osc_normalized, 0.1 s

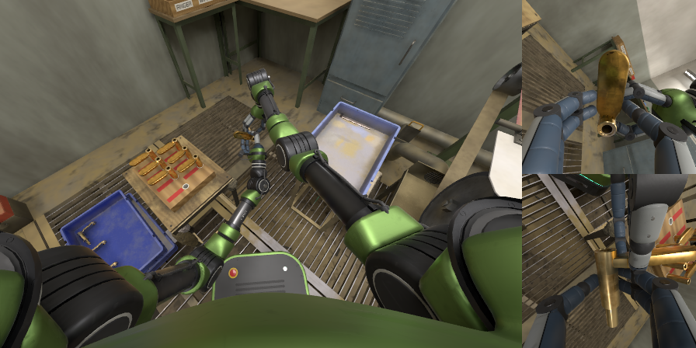R 710 1 678, -25 44 -86, -24 84 50, 21, tips 0 -20 145, 12 18 146, -12 18 146. L 666 17 695, 95 31 -7, 23 -49 84, 32, tips 0 26 145, 12 -24 147, -12 -23 146. Base. Head -4 58. Camera 103 -5 1283, 53 -4 -85, -7 -100 0

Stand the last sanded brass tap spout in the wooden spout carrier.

[0.000, 0.000, 0.000, 0.000, 0.000, 0.000, 0.91, 0.000, 0.000, 0.000, 0.000, 0.000, 0.000, 0.000, 0.000, 0.000, 0.000, 0.000, 0.000, 0.000, 0.000, 0.000, 0.50, 0.000, 0.000, 0.000, 0.000, -0.033, 0.001, 0.000, 0.007, 0.000, 0.000, 0.000, 0.000, 0.000, 0.000]
